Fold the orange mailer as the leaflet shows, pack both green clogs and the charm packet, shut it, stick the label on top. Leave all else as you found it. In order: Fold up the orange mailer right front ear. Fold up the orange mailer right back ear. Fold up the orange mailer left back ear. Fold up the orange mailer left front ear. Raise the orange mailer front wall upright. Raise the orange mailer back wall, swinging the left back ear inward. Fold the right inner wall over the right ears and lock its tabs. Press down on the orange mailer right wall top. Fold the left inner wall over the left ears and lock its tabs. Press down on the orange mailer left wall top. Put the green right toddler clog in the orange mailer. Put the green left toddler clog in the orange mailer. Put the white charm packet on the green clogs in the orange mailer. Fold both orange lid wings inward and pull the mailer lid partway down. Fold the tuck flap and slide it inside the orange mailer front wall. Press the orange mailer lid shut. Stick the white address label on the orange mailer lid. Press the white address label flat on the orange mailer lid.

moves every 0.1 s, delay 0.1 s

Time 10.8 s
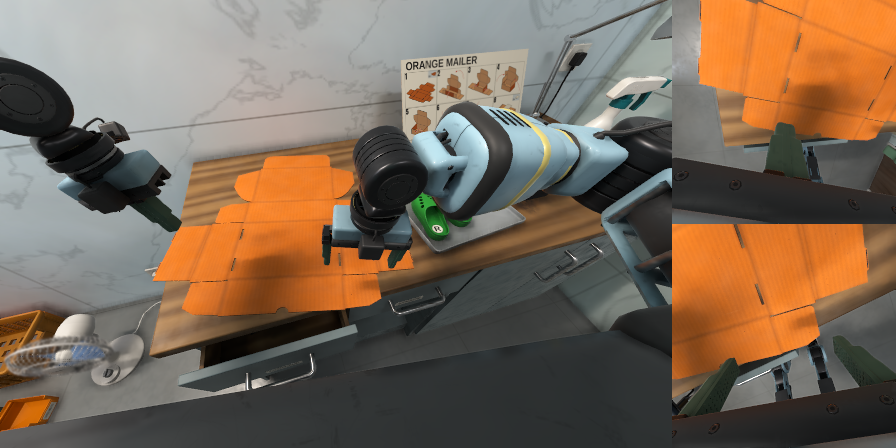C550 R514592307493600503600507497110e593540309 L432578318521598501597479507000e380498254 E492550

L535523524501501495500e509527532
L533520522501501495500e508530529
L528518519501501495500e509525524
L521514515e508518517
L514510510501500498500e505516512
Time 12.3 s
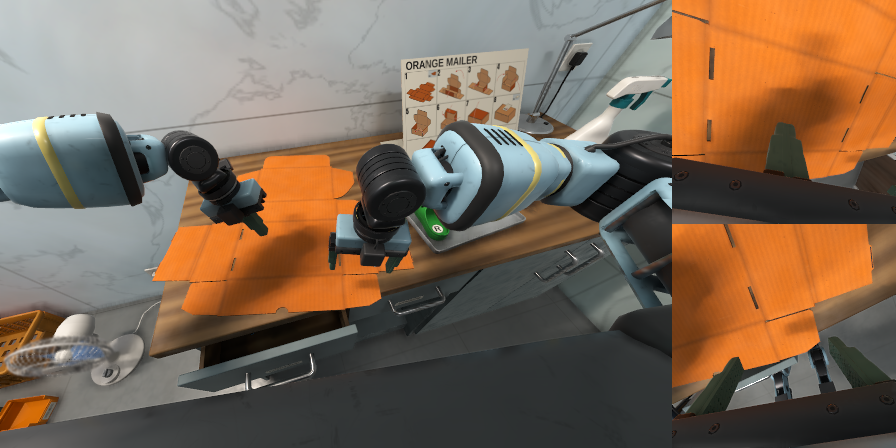C550 R514598308493600503600507496100e595544308 L461605334531595501595469504000e391528280 E492550

R499511502 L500527501e499524501
R500510502 L500518500e499517500
R500511502 L500514500e500513500
R499511502 L500509500e500509500
R499510502 L500506500e500506500
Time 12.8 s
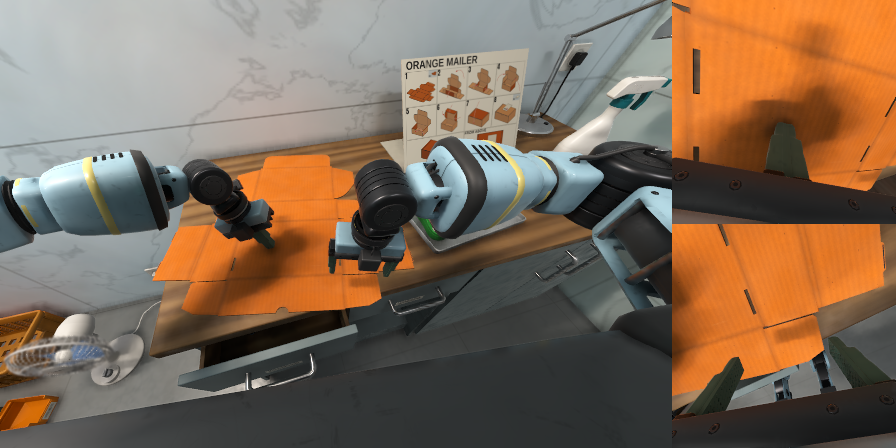C550 R514604309493600504600507495100e595547308 L461618334531595501595469504000e391541282 E492550

R500510502 L499506500e500505500
R499510502 L498503502e500503500
R499511502499500500500 L496503504e500503500
R499510503 L494503507e500503500
R499508503 L493503508
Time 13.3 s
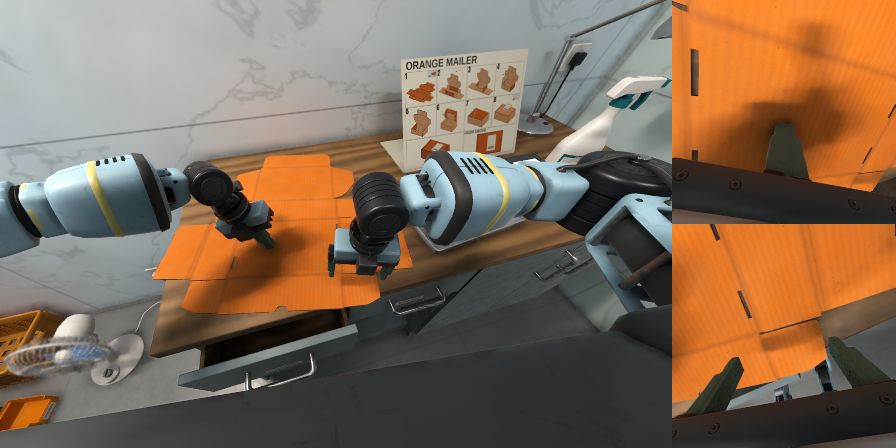C550 R514609311493600503600507496100e594550308 L460618335531595501595469504000e391543282 E492550

R500507501 L494503506
R500504501 L496503503
L497503502
hold
hold
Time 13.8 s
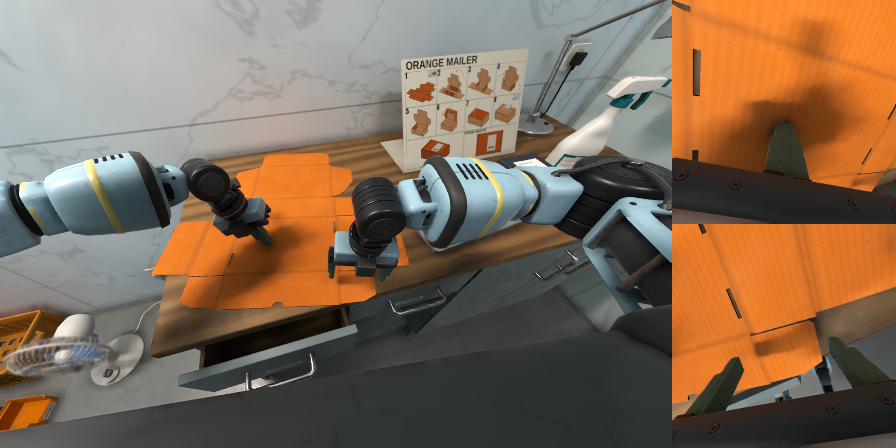C550 R514612311493600503600507496100e594552308 L458618337531595501595469504000e391544282 E492550

hold
R500506499500501500500
R500512497
R500513497500501500500
R500511499
R500509500
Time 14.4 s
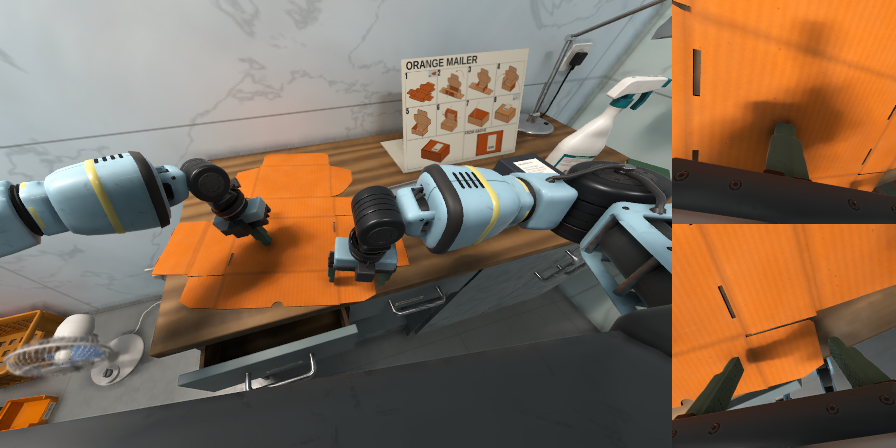C550 R514616310493600503600507494100e594554308 L458618337531595501595469504000e391544282 E492550

R500506501
hold
R499503501500500501500
hold
hold
R498503501500500500500 L499504500
